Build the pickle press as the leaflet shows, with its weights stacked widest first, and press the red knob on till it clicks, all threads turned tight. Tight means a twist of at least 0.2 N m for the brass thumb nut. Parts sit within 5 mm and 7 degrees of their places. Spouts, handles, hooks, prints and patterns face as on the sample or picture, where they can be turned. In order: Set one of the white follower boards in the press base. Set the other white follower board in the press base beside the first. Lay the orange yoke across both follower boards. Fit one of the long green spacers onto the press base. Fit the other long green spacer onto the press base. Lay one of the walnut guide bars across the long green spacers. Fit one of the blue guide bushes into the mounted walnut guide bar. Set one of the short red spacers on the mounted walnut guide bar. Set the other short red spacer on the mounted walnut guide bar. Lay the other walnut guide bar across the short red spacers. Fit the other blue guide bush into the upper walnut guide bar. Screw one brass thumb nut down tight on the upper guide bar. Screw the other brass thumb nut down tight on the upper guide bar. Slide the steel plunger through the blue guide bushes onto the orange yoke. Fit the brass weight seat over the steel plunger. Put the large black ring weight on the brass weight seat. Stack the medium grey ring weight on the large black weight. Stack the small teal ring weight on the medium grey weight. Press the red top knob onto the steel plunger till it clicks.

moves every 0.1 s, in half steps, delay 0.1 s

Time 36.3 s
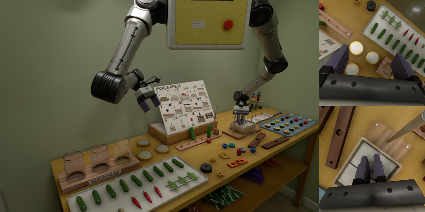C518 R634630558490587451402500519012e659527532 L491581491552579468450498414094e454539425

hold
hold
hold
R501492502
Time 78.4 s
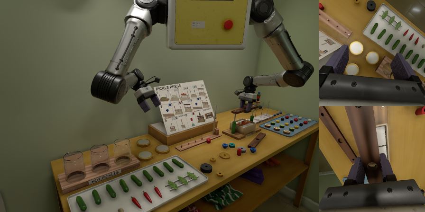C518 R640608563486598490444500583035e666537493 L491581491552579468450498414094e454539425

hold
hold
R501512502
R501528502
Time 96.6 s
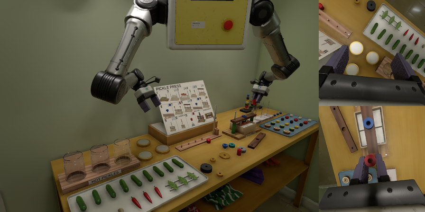C518 R663600579459587472444500583020e664532518 L491581491552579468450498414094e454539425

R500512500
R500512500
R500512500
R500512500
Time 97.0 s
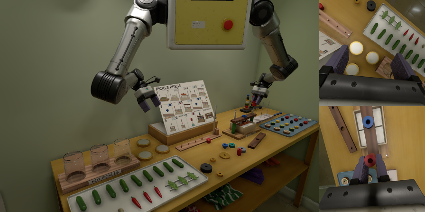C518 R663602579459586472444500583020e663532519 L491581491552579468450498414094e454539425

R500512500
R500512500
R500510500
R500506500
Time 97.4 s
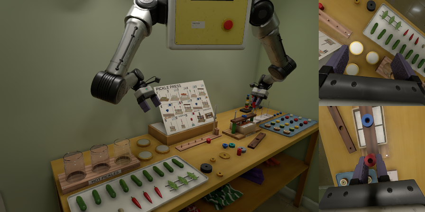C518 R663605579459587472444500583020e661533520 L491581491552579468450498414094e454539425

hold
hold
R500518500
R500534500
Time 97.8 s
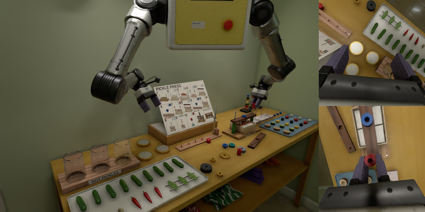C518 R663606579459587472444500583020e661533520 L491581491552579468450498414094e454539425

R498542501
R502542499
R500534500
R500520500
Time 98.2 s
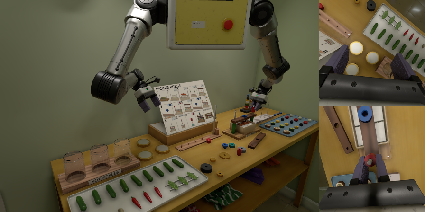C518 R663615579458586472444500583020e655534527 L491581491552579468450498414094e454539425

hold
R502502499
hold
hold
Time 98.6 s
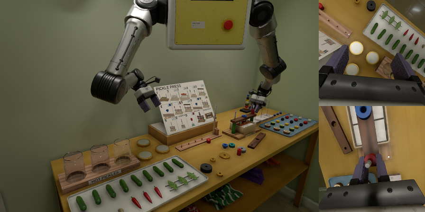C518 R663617579459587472444500583020e654534528 L491581491552579468450498414094e454539425

R498500501500500500512
hold
R500500500
hold
hold
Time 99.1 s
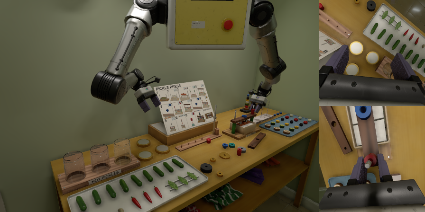C518 R663617579459587472444500583031e654534528 L491581491552579468450498414094e454539425

hold
R500496500
R501482502
R502466499
R502456499
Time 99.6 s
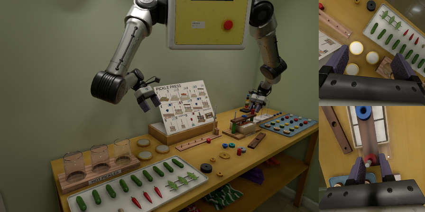C518 R663614579459587472444500583032e657534525 L491581491552579468450498414094e454539425

R499450498
R498446499
R496448493500498500508
R484456475501496502500
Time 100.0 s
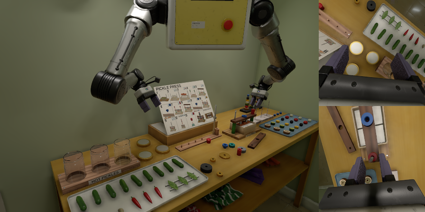C518 R663604579459587472444500583032e662533519 L491581491552579468450498414094e454539425

R472466454501494502500e536492437
R459488431498492501500
R448510415498492501500
R444528408501492502500
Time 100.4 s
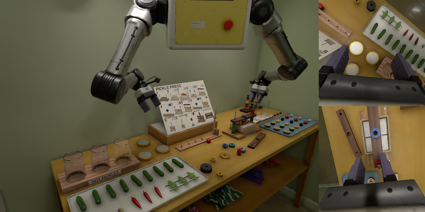C518 R656597567461587470440501580040e670532501 L492581491552579468450498414094e454539425

R446536410501494502500
R448540415500494500500
R448544415500494500500
R447544413499494502500
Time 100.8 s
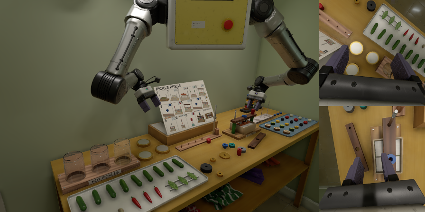C518 R644605548462587468436500576040e670534486 L491581491552579468450498414094e454539425

R447544413499492502500
R448544415500492500500
R448544415500492500500
R448544415500494500500
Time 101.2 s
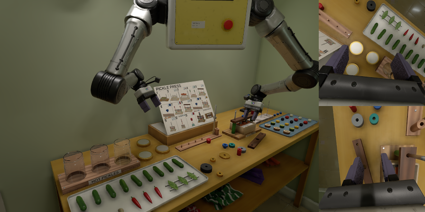C518 R632615529464587466431500573040e667536474 L491581491552579468450498414094e454539425

R448544415500494500500
R450542415500494500500
R450542415500494500500
R451542419500494500500
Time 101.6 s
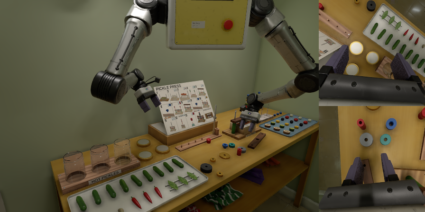C518 R621625510465587464428500569040e662538464 L491581491552579468450498414094e454539425

R453538424500494500500
R464530442500494500500
R478520463500494500500
R489510484
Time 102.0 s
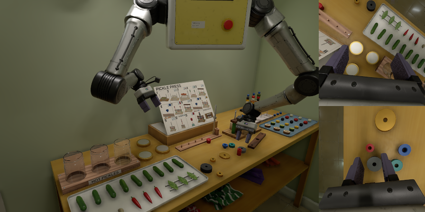C518 R611633495467586462425500566040e657540458 L491581491552579468450498414094e454539425

hold
R500500500
hold
R500502500
R496512493
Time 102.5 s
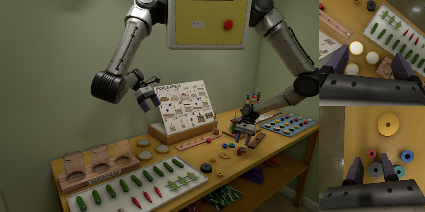C518 R611633494467587462424500565040e657540457 L491581491552579468450498414094e454539425

R490524488
R487532485
R487534485
R490528486
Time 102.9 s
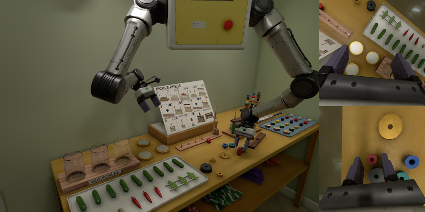C518 R608640491467586462424500565040e652543457 L491581491552579468450498414094e454539425

R493520492
R497510497
hold
hold
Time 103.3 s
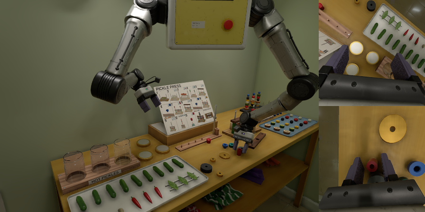C518 R607643490467587462424500565040e651544457 L491581491552579468450498414094e454539425

R500500500500500500460
hold
hold
hold
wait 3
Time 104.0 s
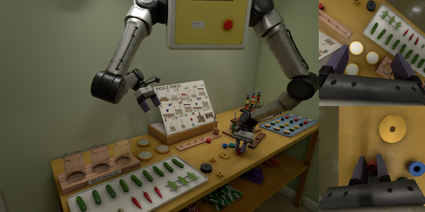C518 R607643490467587462424500565020e651544457 L491581491552579468450498414094e454539425

hold
R500496500
R501482502
R502466508
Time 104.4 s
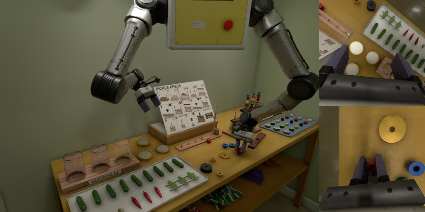C518 R607641490467587462424500565020e651544457 L491581491552579468450498414094e454539425

R507446525500496500500
R511432543500492500500
R513422557500492500500
R514418561498492501500
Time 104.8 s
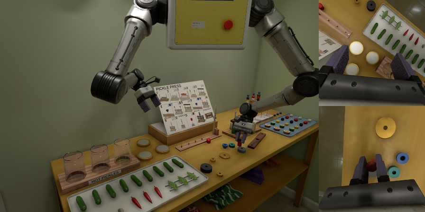C518 R609627498469587461421500562020e659539459 L491581491552579468450498414094e454539425

R515420566498492501500
R515422571500492500500
R516426575500490500500
R517432578500490500500
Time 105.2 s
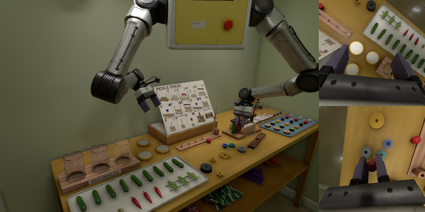C518 R613610513472587459417500556020e665537469 L491581491552579468450498414094e454539425

R519438586500490500500
R520446588500488500500
R521456592500490500500
R520466596500492500500
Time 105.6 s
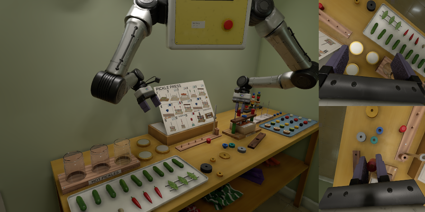C518 R617597532475587457413500550020e667537483 L491581491552579468450498414094e454539425

R519472592500492500500
R518478582500492500500
R514492561500494500500
R507504538500494500500
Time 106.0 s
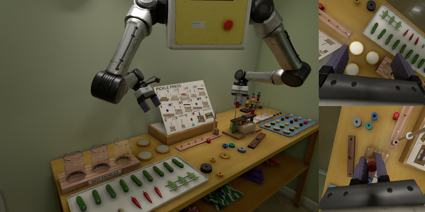C518 R621593549477587455411500545020e665537495 L491581491552579468450498414094e454539425

R503506516
hold
hold
hold
R497506488
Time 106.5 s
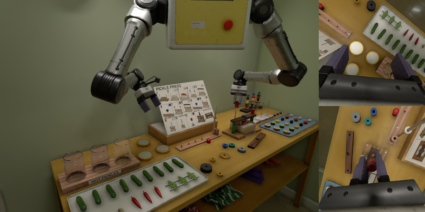C518 R621594552478587455410500543020e664538500 L491581491552579468450498414094e454539425

R492512479
R490516480
R495514489
R499514496
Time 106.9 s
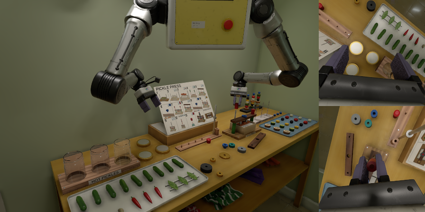C518 R620596549478587455410500543020e664539497 L491581491552579468450498414094e454539425

R499514498
R498512501
R500512500
R500512500
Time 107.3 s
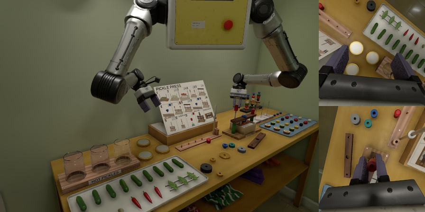C518 R620599549478587455410500543020e663540497 L491581491552579468450498414094e454539425

R500512500
R500510500
R501510502
R502512499
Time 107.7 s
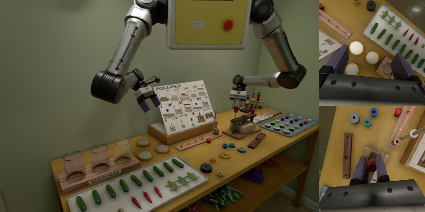C518 R620602548478587455410500543020e662540497 L491581491552579468450498414094e454539425

R500512500
hold
hold
hold
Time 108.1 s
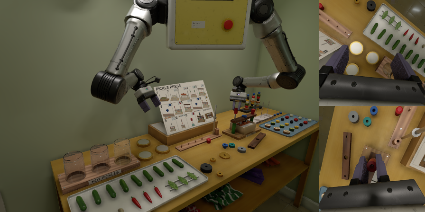C518 R620604549478587455410500543019e661541497 L491581491552579468450498414094e454539425

R500516500
R500534500
R500544500
R502542499
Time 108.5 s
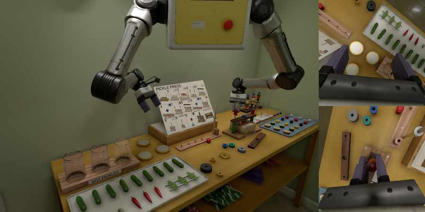C518 R620608549478586455410500543019e659543498 L491581491552579468450498414094e454539425

R500532500
R500520500
hold
R500502500
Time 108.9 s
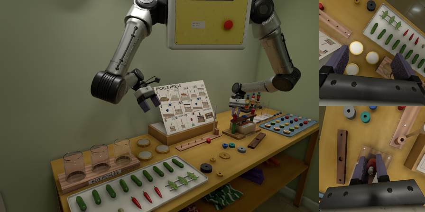C518 R620615548478587455410500543019e657544499 L491581491552579468450498414094e454539425

hold
R500500500
R500500500500500500512
hold
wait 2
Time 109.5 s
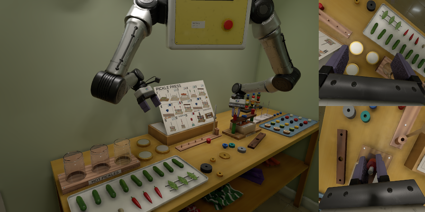C518 R620615548478587455410500543028e657544499 L491581491552579468450498414094e454539425

hold
hold
R500498500
R500482500
R500466500
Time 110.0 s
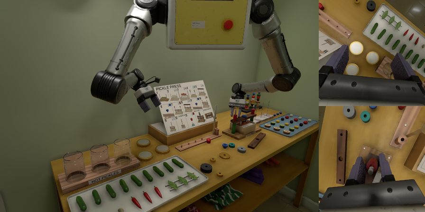C518 R619613548478587455410500543031e657543498 L491581491552579468450498414094e454539425

R502454499
R502450499500500500522
R505448496500502500500
R512452492502502499500
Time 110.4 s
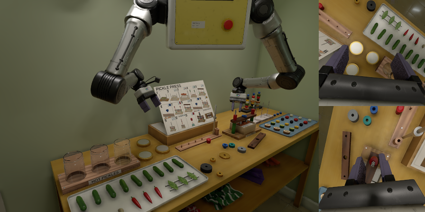C518 R620602548478587455410500544031e662540497 L491581491552579468450498414094e454539425

R532462482507506496500
R554480471513512494500
R566518464514516492500
R567554466516516491500
